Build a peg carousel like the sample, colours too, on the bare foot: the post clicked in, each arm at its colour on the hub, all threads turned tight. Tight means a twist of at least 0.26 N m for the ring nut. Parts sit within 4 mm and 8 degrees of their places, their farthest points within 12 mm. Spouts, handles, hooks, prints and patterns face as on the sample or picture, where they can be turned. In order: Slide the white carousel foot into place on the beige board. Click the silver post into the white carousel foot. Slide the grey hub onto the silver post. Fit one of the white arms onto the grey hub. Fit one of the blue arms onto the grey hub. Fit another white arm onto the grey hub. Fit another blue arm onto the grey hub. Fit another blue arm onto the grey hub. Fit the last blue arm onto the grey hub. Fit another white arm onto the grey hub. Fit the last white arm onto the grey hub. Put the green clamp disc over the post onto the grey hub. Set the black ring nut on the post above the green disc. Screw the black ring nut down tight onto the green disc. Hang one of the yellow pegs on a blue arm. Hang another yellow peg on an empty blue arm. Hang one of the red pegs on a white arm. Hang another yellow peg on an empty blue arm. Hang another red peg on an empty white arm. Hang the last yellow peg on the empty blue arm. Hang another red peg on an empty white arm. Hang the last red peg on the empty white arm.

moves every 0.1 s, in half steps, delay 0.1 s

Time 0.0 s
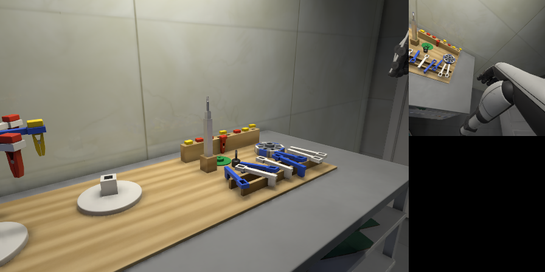C517 R632507411500600500467500594136t521485675i530648677m506649678r482650673l460647646e610420288

hold
B499505500
B497518500
B494534500
B493544499
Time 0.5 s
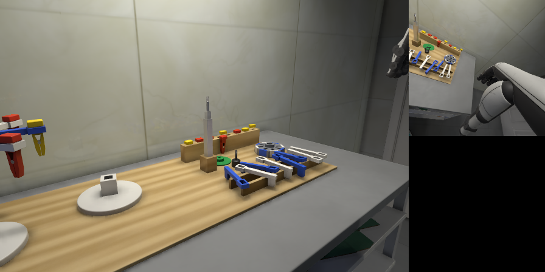C517 R626507407500600500467500594136t521485675i530648677m506649678r482650673l460647646e604420284

B493544499
B494536500
R502500501 B496521500
hold
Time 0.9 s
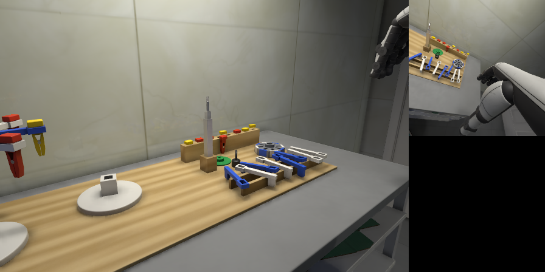C517 R611506399501600501467500594136t521485675i530648677m506649678r482650673l460647646e590420276

hold
hold
hold
hold
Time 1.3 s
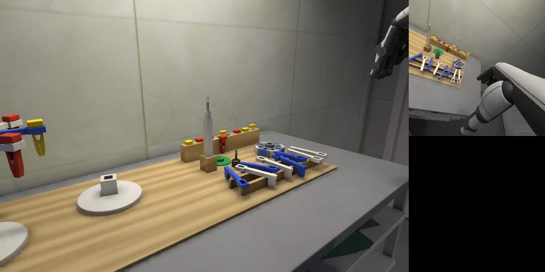C517 R612507400500600500467500594136t521485675i530648677m506649678r482650673l460647646e590420277

hold
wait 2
Ri499500500m500491500r500498500
Ri496500500m500463493r500472500l501489505
Ri493500499m501429466r501427480l505450508
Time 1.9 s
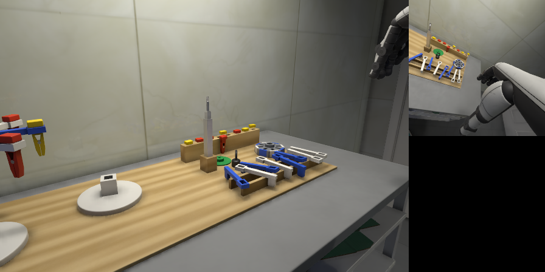C517 R612507399500600500467500594136t521485675i529648677m506642678r482647673l460647646e590420277

Ri493500499m503428436r503414438l510415480
Rm503458445r503446427l509426439
Rr502483452l506465439
Rm501497490l500497462
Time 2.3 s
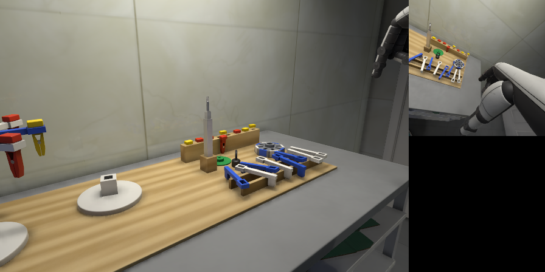C517 R612507399500600500467500595100t521484675i522648676m508563615r485557605l471554608e590420277

Rm500499492r501500497l500501491
Rm500500494r501500497l501500497
Rr500500497l501500497
Rr500500497l500500498
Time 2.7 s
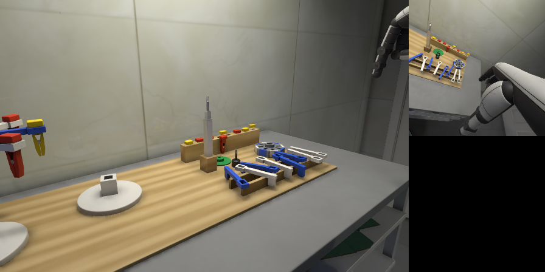C517 R612507399500600500467500594100t521484675i521648676m509562606r486556597l470554588e590420277

Rl500501498
Rr500501498
hold
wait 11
R496484499t500503501i500490502
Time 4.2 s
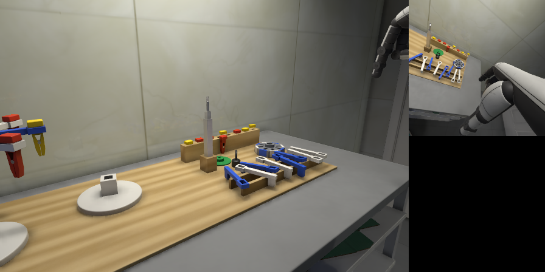C517 R612507399500600500467500594100t521484675i521648676m509562605r486557594l470555585e590420277

R488472498500496500500t500509501i500484502
R469480499500492500500t500511501i500483501
R449500497500486500500t500511500i500487500
R420516495500480500500t500512500i500488500
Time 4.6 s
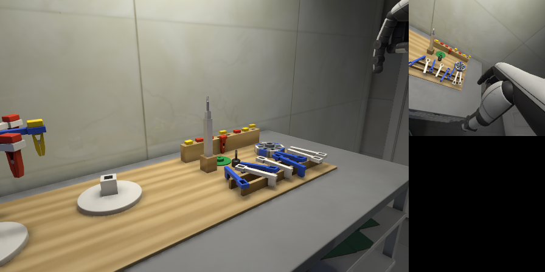C517 R606503399501600501462500592078t522496677i521628678m509562605r486557594l470555585e590421275

R399524495500474500500t500513500i500487500
R387530495500470500500t500513500i500487500
R383532494499470502500t500512500i500488500
R379532493501470502500t500511500i500488500
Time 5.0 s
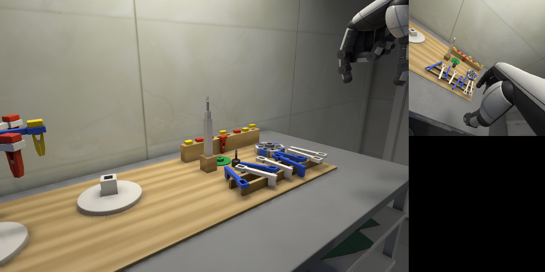C517 R582510398502600500443501582053t522512677i521612678m509562605r486557594l470555585e592421275

R376530494501468504500t500511500i500495500
R379532493501468504500t500510500i500495500
R378532495501468504500t500510500
R379532493501468502500t500502500i500495500
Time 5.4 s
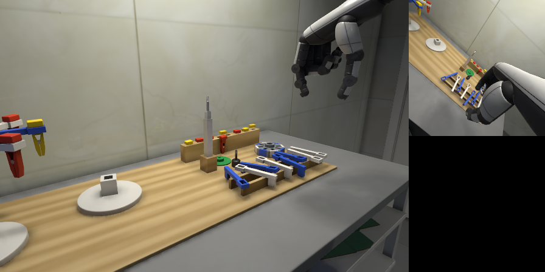C517 R556516397502600500425501566036t522525677i522604678m509562605r486557594l470555585e594420281

R379530493501470504500t501514498i502482497m500500497r500501497l500500497
R381530493501470504500t500503500i500499500m500500501r499500500l501500500
R378532495501468504500t500511499i500494499m500500499r500500499l500500499
R378532495501468504500t499496501i498509501m500500502r500500502l500500502
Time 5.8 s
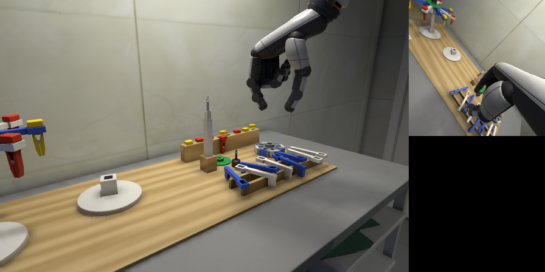C517 R529523396502600500412501547025t522534676i522597677m509562605r486557593l470555584e590421294

R378532495501470504500r500500501l500500501
R378530495501468504500
R378530495501468504500
R378532495501470504500
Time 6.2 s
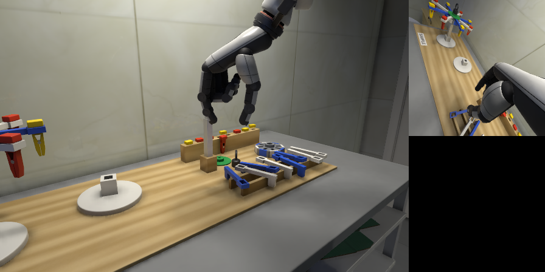C517 R503530394502600500403502524031t521530677i521602678m509562606r486557594l470555585e580424308

R380532495501470504500
R382530496501470504500
R380530495501468504500
R381530493501468504500
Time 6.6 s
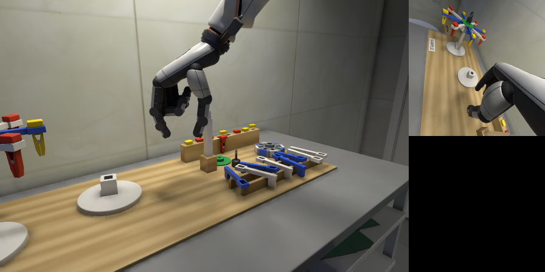C517 R476537393502600500400502501031t521530677i521602678m509562606r486557594l470555585e565433322

R383530494501470504500
R380532495501470504500
R384530496501470504500
R401526495501474504500
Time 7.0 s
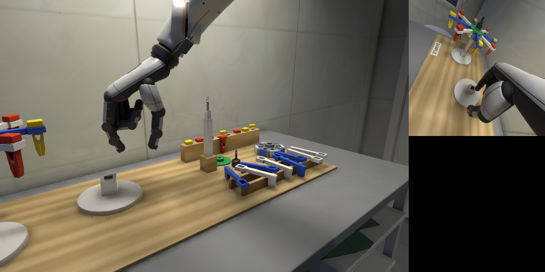C517 R450544392502600500403502478031t521530677i521602678m509562606r486557594l470555585e548449333

R424520496501482504500
R454520499501488504500
R479524502
R493526502501498504500
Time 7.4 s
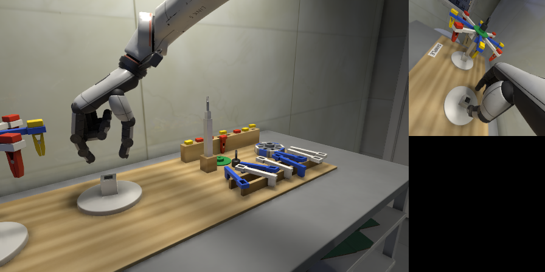C517 R438550391501600500405501468031t521530677i521602678m509562606r486557594l470555585e540461337

R499522502
R502512501
hold
hold
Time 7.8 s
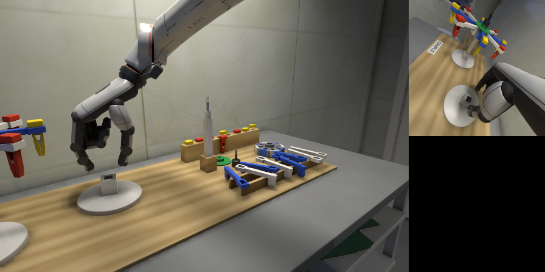C517 R438553391500600501405500467031t521530677i521603678m509562606r486557594l470555585e539462337

hold
R502498499
hold
R504496499
R505496497
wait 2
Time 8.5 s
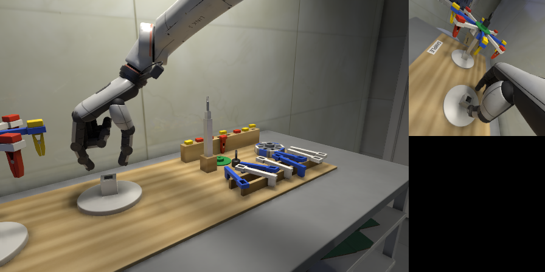C517 R438553391499600501405500467031t521530677i521603678m509562606r486557594l470555585e540461337

hold
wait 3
R505512497
R506528495498500499500
R503534497
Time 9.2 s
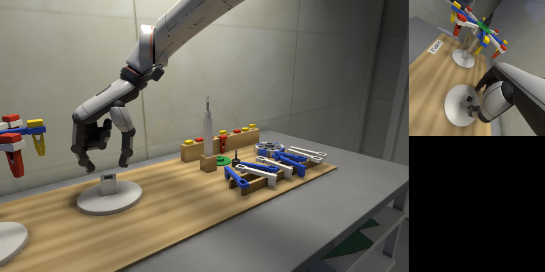C517 R438556391500600500405500467031t521530677i521603678m509562606r486557594l470555585e539462338

R502528499
R502522499
R503520497
R502520499
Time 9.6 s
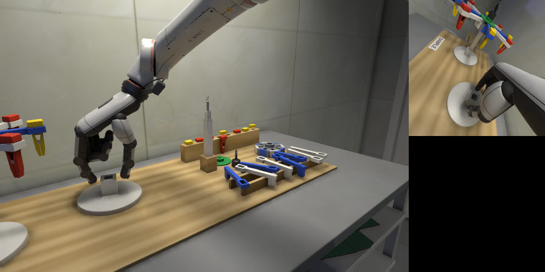C517 R438562391500600500405500467031t521530677i521603678m509562606r486557594l470555585e538465339

R502518499
R502510499
hold
hold
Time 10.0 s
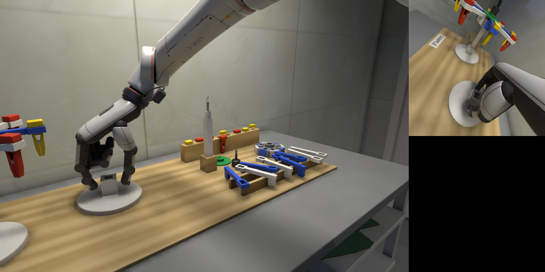C517 R438565391500600500405500467031t521530677i521603678m509562606r486557594l470555585e538466339

Rt500504500i500498500
Rt500510500i500493500
Rt500513500i500489500
Rt500511500i500489500
Rt500504500i500496500
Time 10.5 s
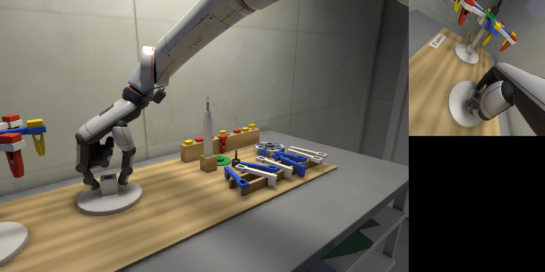C517 R438565391500600500405500467017t521540677i521595678m509562605r486557594l470555585e538465339

Rt501506498i501494498m500500499r500500499
Rt502521493i503479493m500500496r500501496l501501497
Rt504535487i506466487m500499495r500500496l501501496
Rt504539485i506463485m500500495r500500496
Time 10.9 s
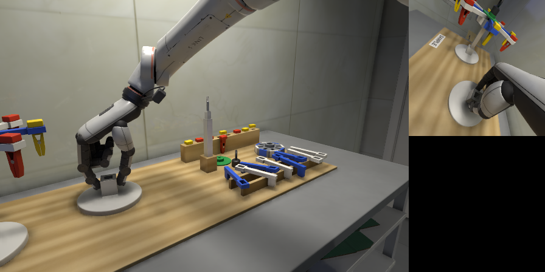C517 R438565391500600500405500467014t521542676i522593677m509562603r486558592l470556583e538466339

Ri506462485m500500495r500500496l501501496
Rm500500496r500500496
Rm500500496r500501496l500501497
R503496497500500500500m500500496r500501496l500501497
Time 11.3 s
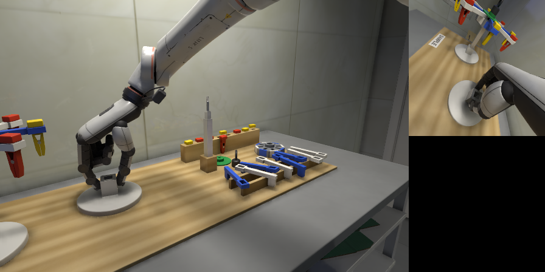C517 R438565391500600500405500468013t524543676i528592678m509562597r486557587l470557578e538465339

R506496495m500500496r500501496l500501497
R513492491m500500496r500501496l500501497
R525490487
R540488479t505538485m500501497r499501497l500501497
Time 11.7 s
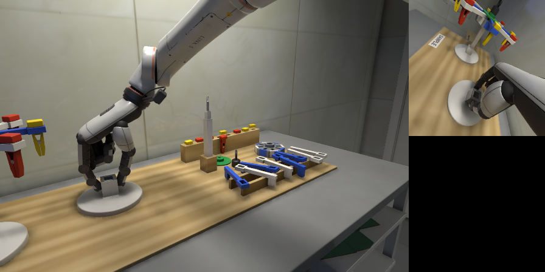C517 R440565390500600500405500468012t521543676i529592678m509562592r486559582l469559574e539462338

R552488472
R559490470t509538485m500502498r499502499
R559490470
R559490470
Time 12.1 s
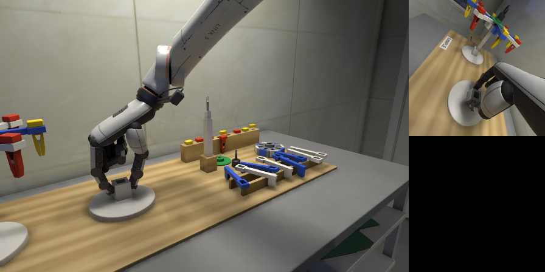C517 R451565384499600500405499468013t520543676i529592678m509564589r486560580l469560572e546452334

R557490469
R557490469t509538485i499462484r500501499
R555490471
R542494477
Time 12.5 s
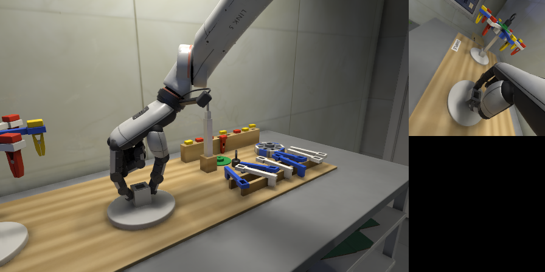C517 R463565378499600501405499468014t522543676i523592678m509564589r486561579l469560572e553443329

R528498483i506464486
hold
R507496498t502537486
hold
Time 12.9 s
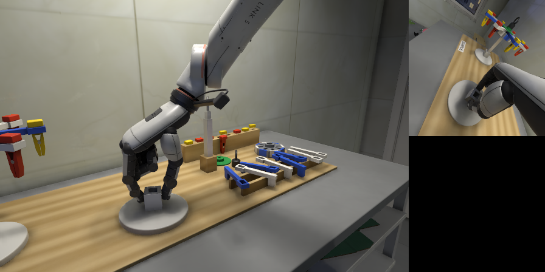C517 R468565375499600500405500468014t527543676i521592678m509564589r486561579l469560572e555442328

hold
R502496499t500528491i505472491
Rt500510498i501490498
Rt500499500i500501500
Ri500501500
Rt500499500i500501500
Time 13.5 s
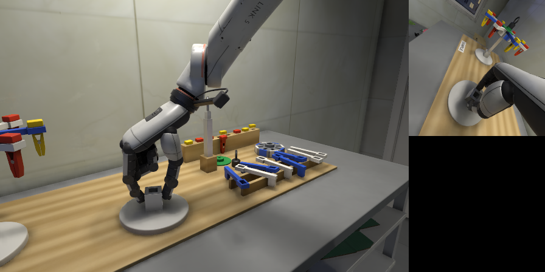C517 R468565375500600500405500468017t527541677i521595678m509564589r486561579l469560572e555442328

Rt500499500i500502500
Rt499493500i500505500m500499502r500499502l500499502
Rt496490500i500507500m500500503
Rt495493500i500505500m500497511r500497508l500498506
Ri500501500m500498512r500498506l501497509
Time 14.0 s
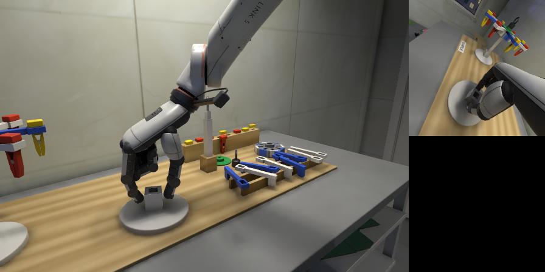C517 R468565375500600500405500468028t525533677i521601678m509563591r486560581l468559574e555442328

R502494499t498500500m500499510r500496506
R502476499m500502505r500498505l501501504
R502456501m500501503l501500503
R505442504500504500500r500500503
